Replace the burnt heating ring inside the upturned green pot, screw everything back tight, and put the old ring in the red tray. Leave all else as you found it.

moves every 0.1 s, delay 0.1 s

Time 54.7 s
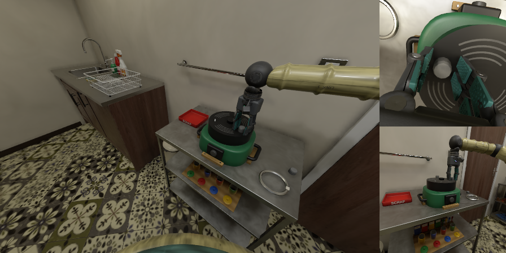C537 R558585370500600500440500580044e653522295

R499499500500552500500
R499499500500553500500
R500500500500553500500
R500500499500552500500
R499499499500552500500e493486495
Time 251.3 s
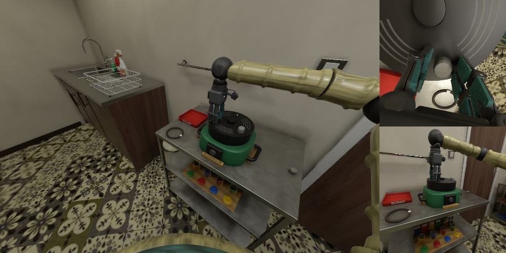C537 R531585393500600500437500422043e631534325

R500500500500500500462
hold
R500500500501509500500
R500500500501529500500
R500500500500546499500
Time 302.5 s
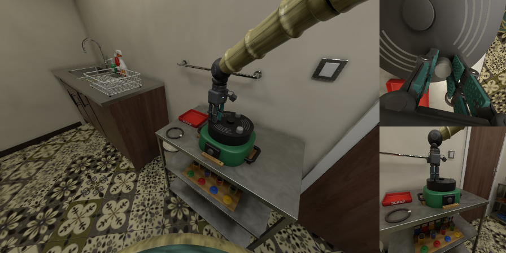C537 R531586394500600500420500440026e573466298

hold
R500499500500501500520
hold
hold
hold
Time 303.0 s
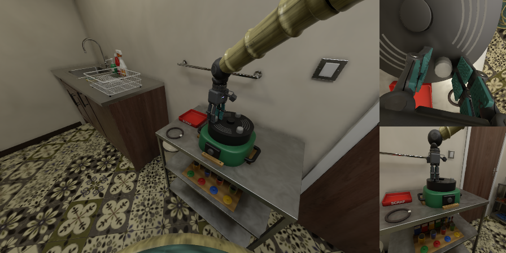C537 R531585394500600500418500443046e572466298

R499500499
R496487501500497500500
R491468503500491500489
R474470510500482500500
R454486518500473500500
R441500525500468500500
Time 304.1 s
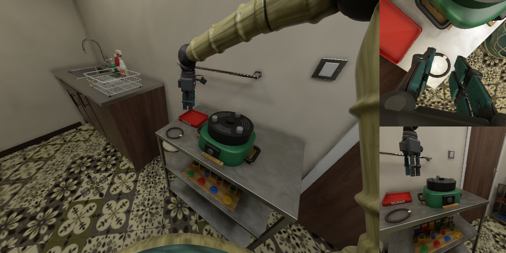C537 R494575409501600500480500402035e564481318

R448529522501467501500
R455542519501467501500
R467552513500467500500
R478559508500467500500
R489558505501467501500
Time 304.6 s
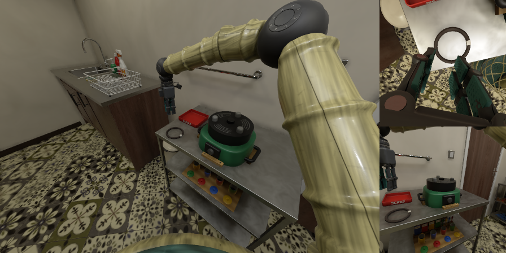C537 R468592419501600499541499409035e550502337

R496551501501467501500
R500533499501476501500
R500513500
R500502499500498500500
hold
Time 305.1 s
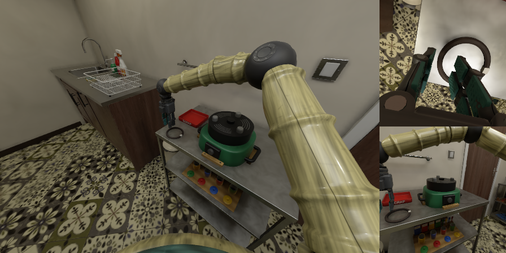C537 R465614421500600500577500436035e551516345

hold
hold
R509506500
R517511500e510499500
R513509500
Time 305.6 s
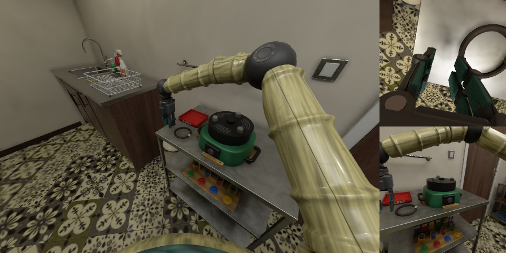C537 R467615420500600500577500437035e552516346

R505502500
hold
hold
R515500501
R528500501
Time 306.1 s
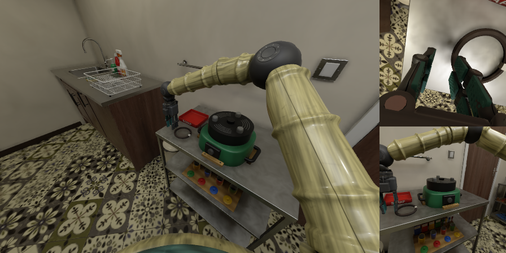C537 R470617420500600500577500437035e554515345

R522499500
hold
hold
hold
hold
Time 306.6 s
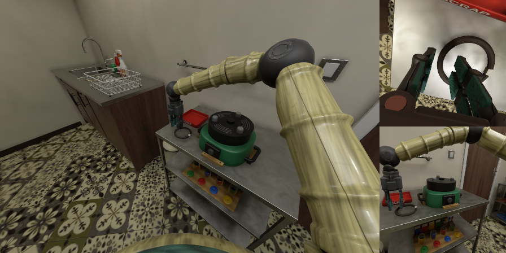C537 R478617421500600500577500437035e560514344

hold
R500510500
R501518501
R501519501
R500512500500500500465
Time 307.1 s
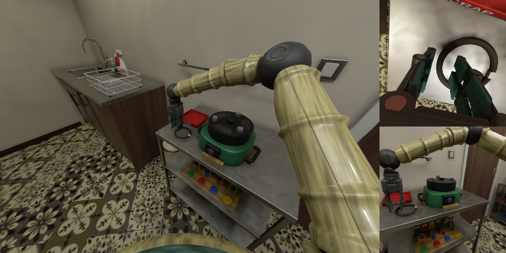C537 R478621421500600500577500437035e560516346

R500506499
hold
hold
hold
hold
R500486501
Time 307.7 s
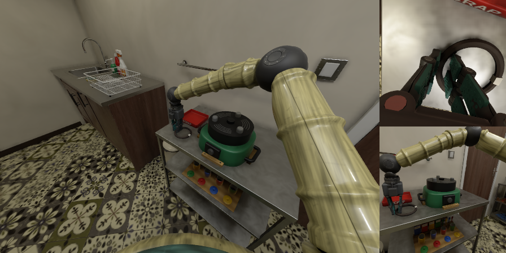C537 R478624421500600500577500437019e560518346

R502472504
R510465518
R518469534
R525482548
R528494553
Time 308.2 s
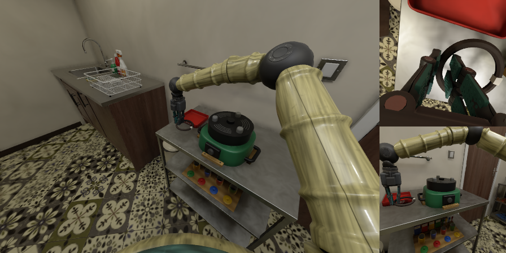C537 R482612429500600500577500437019e561516346

R529500554
R528501553
R522506542
R516509530
R508506516
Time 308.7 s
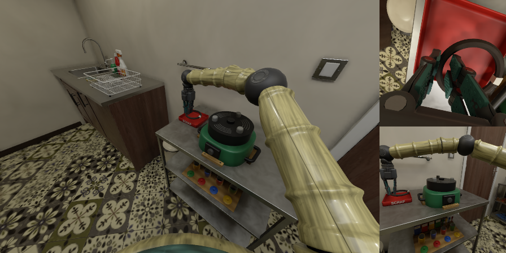C537 R497611456499600499577500436019e557534353

R502502505
hold
hold
R498509498
R496519497
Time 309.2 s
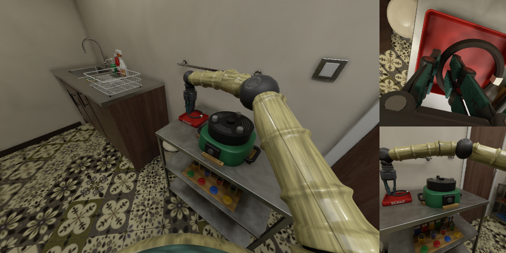C537 R499613460500600500577500436019e555537354

R496522498
R498518500e497507502
R500513500e497504501
R500509500
R500504499
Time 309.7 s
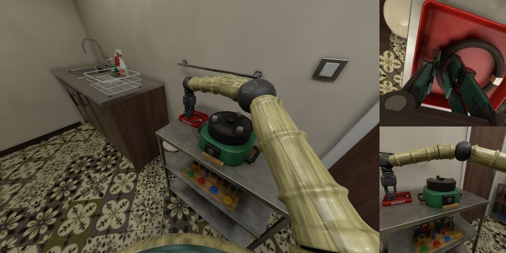C537 R498623459500600500577500436019e555541355

R500501499
hold
hold
hold
R500500500500500500513
hold
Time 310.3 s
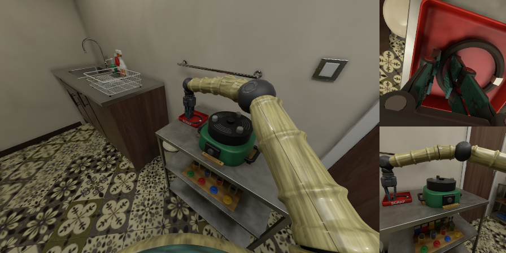C537 R498623459500600500577500436019e555541356

hold
hold
R500496500
R500480500
R500460500500500500540
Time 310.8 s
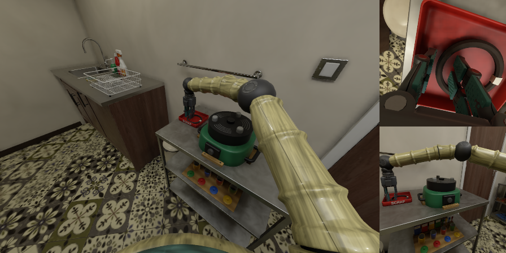C537 R498622459500600500577500437032e555541355

R499445499500500500540
R499440498500500500540
R500441495500500500540
R500441489500500500540
R501444477
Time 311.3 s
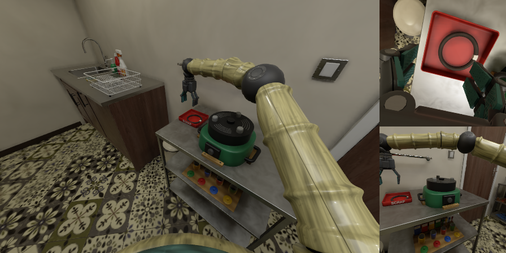C537 R498593458500600500577500436094e554529351

R501450466e519454478
R502462456
R502473448
R503484442
R503492438
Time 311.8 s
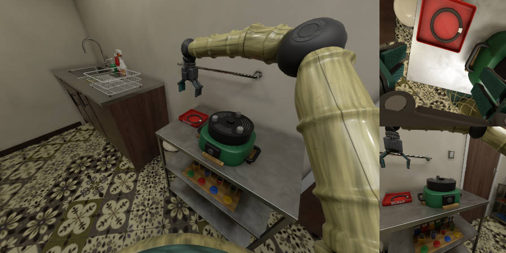C537 R499571436500600501577501436112e566505339

R502498438
R502500439
R502501438
R502501439
R502501447
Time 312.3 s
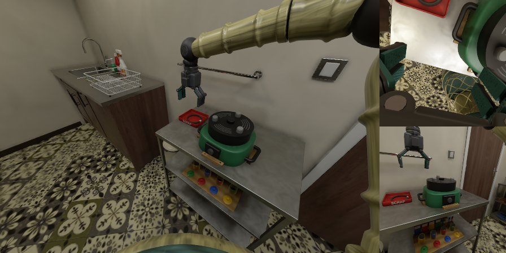C537 R500570402500600501577501436112e584488321

R501501458
R500501475
hold
hold
hold
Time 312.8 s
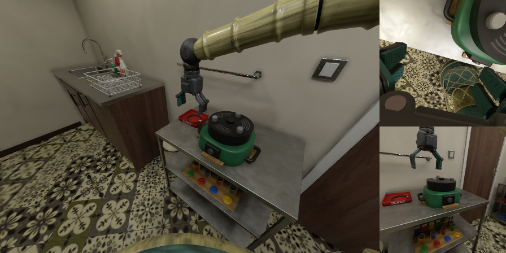C537 R500570387500600501577500437112e591482312

hold
hold
R500501500
hold
hold
hold
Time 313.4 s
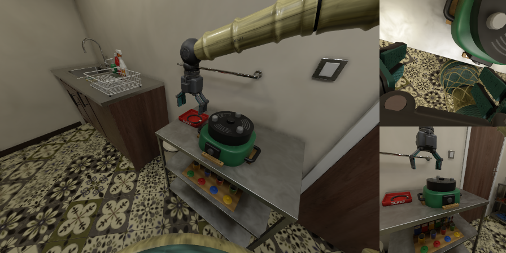C537 R500570387500600500577500437112e591482313

hold
hold
hold
hold
hold
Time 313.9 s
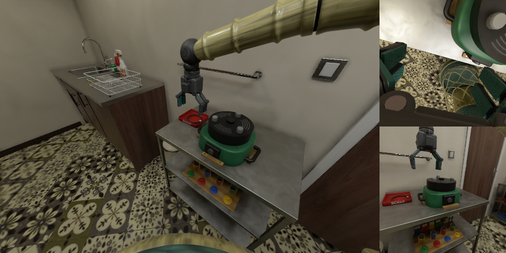C537 R500570387500600500577500437112e591482313

hold
hold
hold
hold
hold
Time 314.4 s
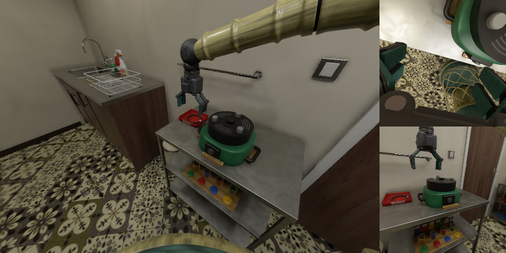C537 R500570387500600500577500437112e591482313

done
